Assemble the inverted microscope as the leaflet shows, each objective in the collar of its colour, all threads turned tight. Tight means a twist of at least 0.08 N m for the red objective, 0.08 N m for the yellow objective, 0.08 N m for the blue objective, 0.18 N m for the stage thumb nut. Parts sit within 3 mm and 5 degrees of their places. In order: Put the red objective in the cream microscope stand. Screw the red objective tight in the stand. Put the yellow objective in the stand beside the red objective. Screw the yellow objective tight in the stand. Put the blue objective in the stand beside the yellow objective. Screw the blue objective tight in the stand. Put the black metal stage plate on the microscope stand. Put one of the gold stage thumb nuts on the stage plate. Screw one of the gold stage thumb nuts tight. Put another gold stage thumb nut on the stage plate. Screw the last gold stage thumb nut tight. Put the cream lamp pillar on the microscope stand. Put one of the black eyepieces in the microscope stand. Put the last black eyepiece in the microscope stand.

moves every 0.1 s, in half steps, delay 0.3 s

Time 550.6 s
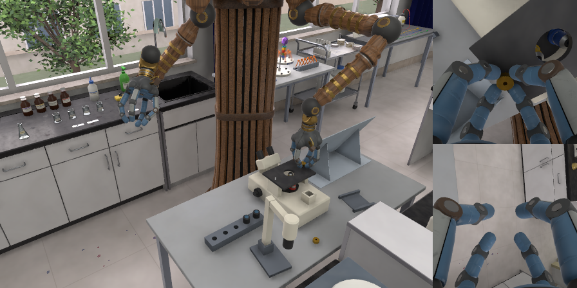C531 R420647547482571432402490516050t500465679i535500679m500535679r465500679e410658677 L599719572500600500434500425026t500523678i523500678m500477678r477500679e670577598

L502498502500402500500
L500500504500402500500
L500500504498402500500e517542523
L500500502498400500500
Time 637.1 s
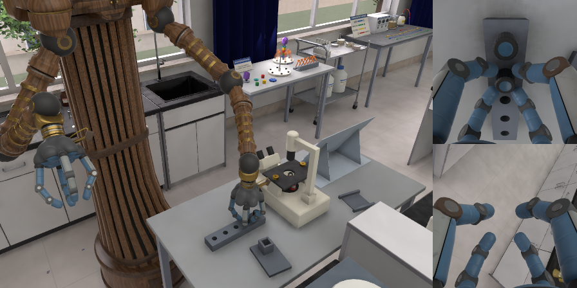C531 R400647430534571438418490444050t500465679i535500679m500535679r465500679e303658518 L530751516499600500598501482034t500527679i526500679m500473679r473500679e516634609

Lt500497498i493500496m500505497r505501497
L500486504t500492495i487500492m500511493r512501493e504490494
L500460504t500487494i481499490m500516491r518500490e518478503
L502436506t500487494m501516491r518500490e529472517
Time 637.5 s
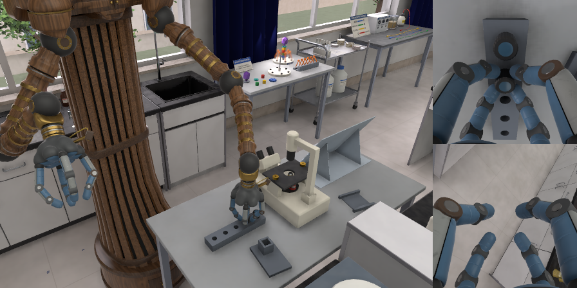C531 R400647430534571438418490444050t500465679i535500679m500535679r465500679e303658518 L530750516499600500598501482028t500525679i524500680m500477680r476500680e516633609

L502426512496500498500t500488494e537470530
L505426526492500494500i482501490
L510426544486502491500
L512430559482502489500
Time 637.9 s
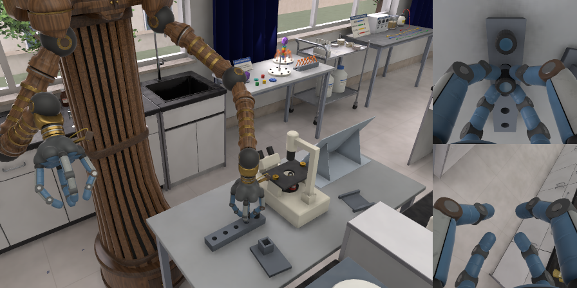C531 R400648430534571438418490444050t500465679i535500679m500535679r465500679e303658517 L530743517500600500598500482025t500523678i522500679m499478678r477500679e520629612

L517436571479500485500e552468610
L517446581477500483500e543468618
L518448589475500483500e531480633
L520446595473500483500
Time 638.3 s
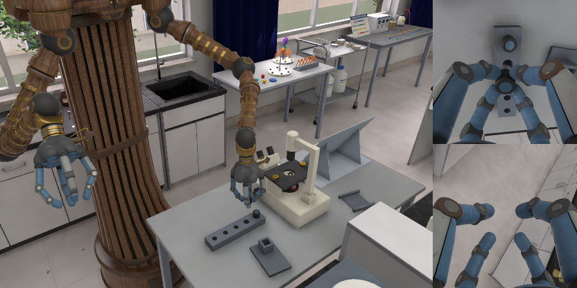C531 R400647431534571438418490444050t500465679i535500679m500535679r465500679e303659518 L532726526509599488598489482025t500523678i522500679m500478678r477500679e535622638

L522444601475500483500
L524444603477500483500
L524448603481500485500
L526454603484500489500
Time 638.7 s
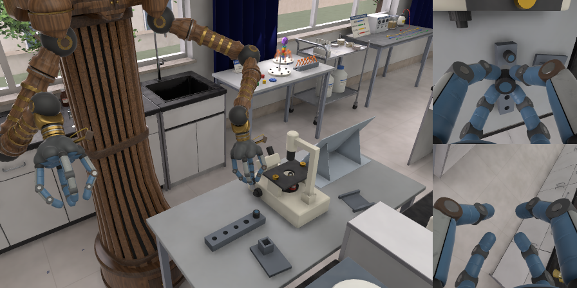C531 R400648430534571438418490443050t500465679i535500679m500535679r465500679e303659517 L537715542521593471596474486025t500523678i522500679m500478678r477500679e539619661

L526458605488500494500
L528460607490500494500
L528464607492502496500
L526466607494502496500
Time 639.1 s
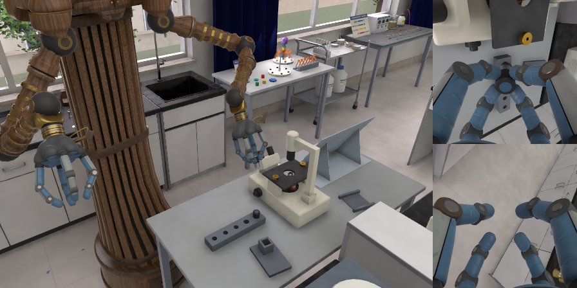C531 R400647431534571438418490444050t500465679i535500679m500535679r465500679e303659517 L542703564531585457592462490025t500523678i522500679m500478678r477500679e535616694

L526474609496500498500
L528490611
L530508599500500502500e463446565
L529526581502500504500e476460539
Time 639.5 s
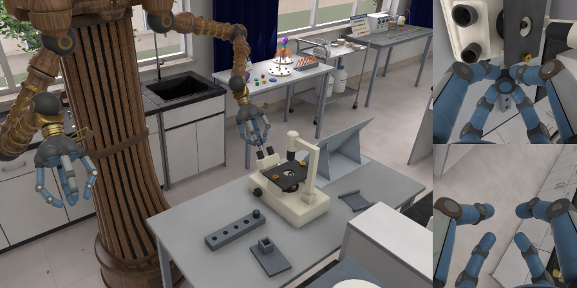C531 R401647431534571438418490444050t500465679i535500679m500535679r465500679e303659517 L549694590534580452590457492025t500523678i522500679m500478678r477500679e524602726

L526536547504500504500e496484510
L522540509e509514486
L512530490
L502512494
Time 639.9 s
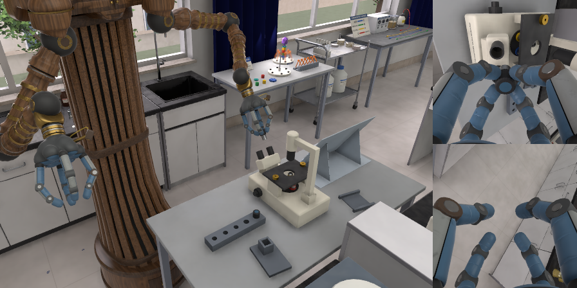C531 R400647431534571438418490444050t500465679i535500679m500535679r465500679e303658517 L554697608533581452591458493025t500523678i522500679m500478678r477500679e518595736

hold
hold
hold
hold
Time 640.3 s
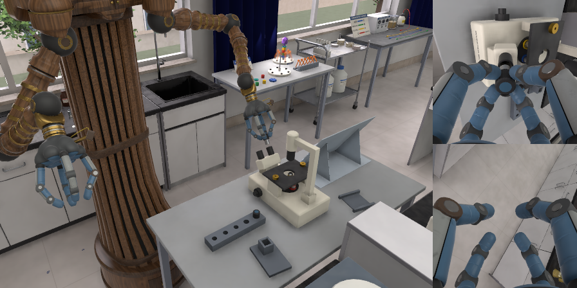C531 R401647431534571438418490444050t500465679i535500679m500535679r465500679e304658517 L558703609532582452591459492025t500523678i522500679m500478678r477500679e519597734

L502504494
L504508490
L504508490
L502508492
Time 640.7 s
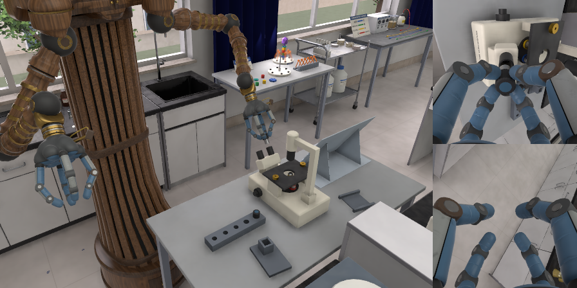C531 R401647431534571438418490444050t500465679i535500679m500535679r465500679e303658517 L558703609533582453591459492025t500523678i522500679m500478678r477500679e519598733

L500508494
L500506496
L502506496
L502506496
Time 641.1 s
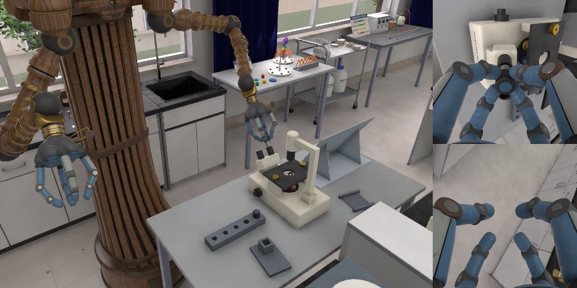C531 R401647431534571438418490444050t500465679i535500679m500535679r465500679e303658517 L559705607532582453591459492025t500523678i522500679m500478678r477500679e520599732

hold
Li482501491m500515492r518502491
hold
hold
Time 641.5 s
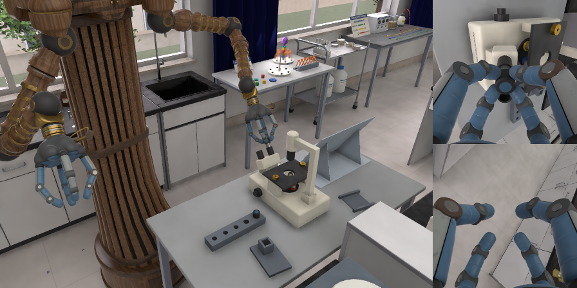C531 R401647431534571438418490444050t500465679i535500679m500535679r465500679e303658517 L560707606532582453591459492025t500523678i522500679m500478678r477500679e521601730

hold
L502510494
L506520488
L506518488
L504510492
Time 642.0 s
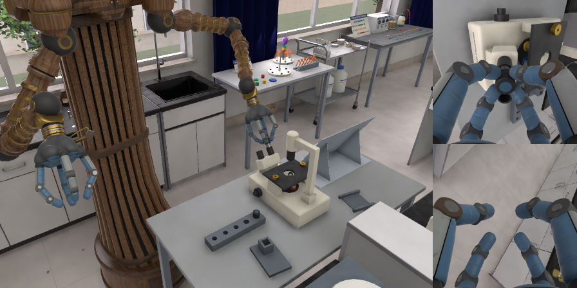C531 R401647431534571438418490444050t500465679i535500679m500535679r465500679e303658517 L560707606532582453591459492025t500523678i522500679m500478678r477500679e521601730

L500504498
hold
hold
hold
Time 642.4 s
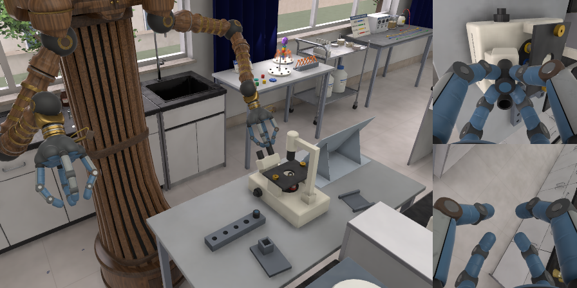C531 R401647431534571438418490444050t500465679i535500679m500535679r465500679e304658517 L561711604532582453591459492025t500523678i522500679m500478678r477500679e522603728

L500502498500502502500t500491495i487501493m500511494r513501493
Lt500497498i495500498m500504498r505500498
L500502498500500500500t500501500i501500500m500499500r499500500
Lt500501500i501500500m500499500r499500500
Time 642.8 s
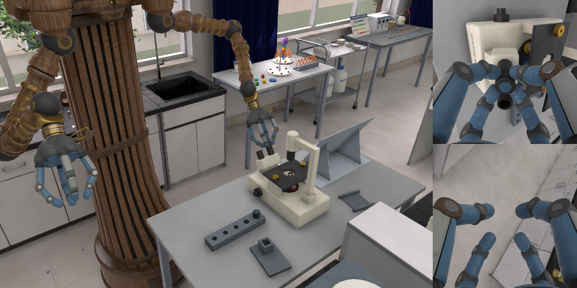C531 R401647431534571438418490444050t500465679i535500679m500535679r465500679e304658517 L561711604532582452591459492025t500523678i522500679m500478678r477500679e522603727

L500502498t500502500i502500500m500499500r498500500
Lt500502500i502500500m500498500r498500500
Lt500506500i507500499m500494500r494500500
Li508500499m500492500r494500500
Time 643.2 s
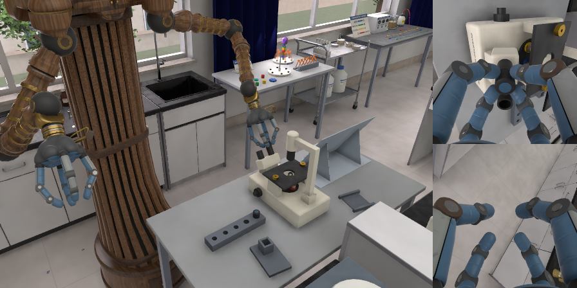C531 R401647431534571438418490444050t500465679i535500679m500535679r465500679e303658517 L561711603532582452591460492029t500525678i524500679m500476678r476499679e522603727

Li505500500m500494500
hold
L496494504t500501500
L489474516t500501501
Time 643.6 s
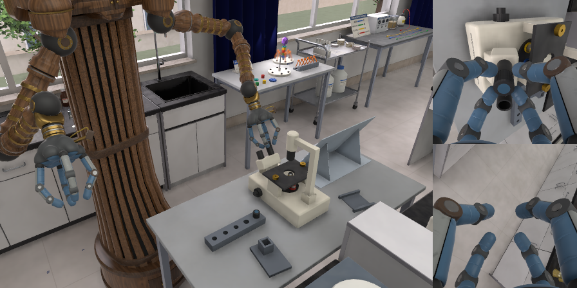C531 R401647431534571438418490444050t500465679i535500679m500535679r465500679e303658517 L561711603532582452591460492041t500530678i531500678m500470678r470499679e522603727

L481450523t500502501i501500500r498501500
L480426507e501450514
L481416479502500500500e518450491
L480424439504500502500e542464454
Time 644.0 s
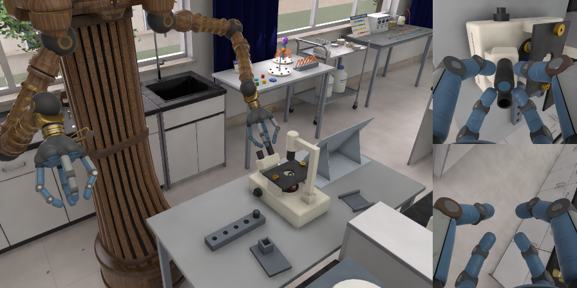C531 R401647431534571438418490444050t500465679i535500679m500535679r465500679e303658517 L561709605532582452591460492044t500531679i532500679m500468678r469499679e522601729

L480438407506500502500e561476420
L478454389510500504500e572482391
L477466383512500506500e573480371
L475472381514500509500e568478357
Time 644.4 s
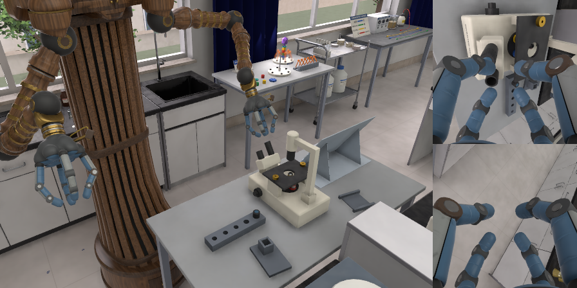C531 R400647431534571438418490444050t500465679i535500679m500535679r465500679e303658517 L556691598532583454591460491045t500533679i533500679m500468678r467500679e528591723

L473474383516500511500
L473480385518500513500
L475492387520500513500
L478524393521500513500
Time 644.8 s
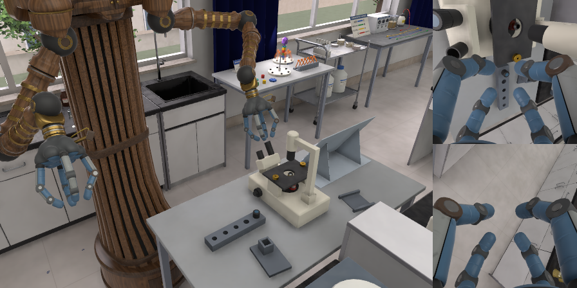C531 R401648430534571438418490444050t500465679i535500679m500535679r465500679e304658517 L552685575528588461593465489045t500533679i533500679m500468678r467500679e540587701

L480554399521500515500
L482574409521500517500
L483582419521500517500
L487592435520502513500e469558375
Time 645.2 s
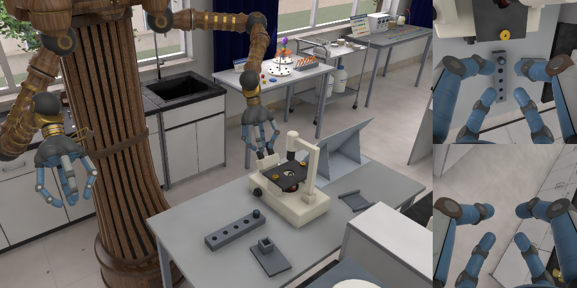C531 R400647431534571438418490444050t500465679i535500679m500535679r465500679e303658517 L546687548517596477596479484045t500533679i533500679m500468678r467500679e547587659

L490602450514502509500e462566392
L492608462510500506500e457572414
L493612472508498506500e453576424
L495610478506500504500e449574432
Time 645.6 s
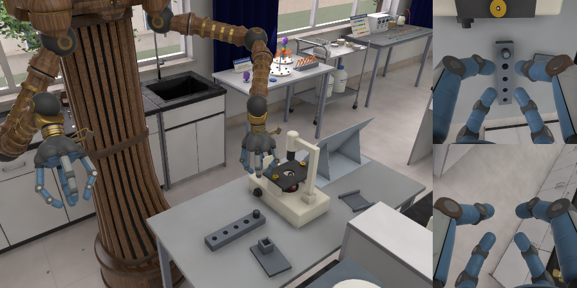C531 R401648430534571438418490444050t500465679i535500679m500535679r465500679e303658517 L543704533506599491598493481045t500533679i533500679m500468678r467500679e543596637

L497602482504500502500e446570438
L500582490e456554454
L500560500
L502530504498500498500
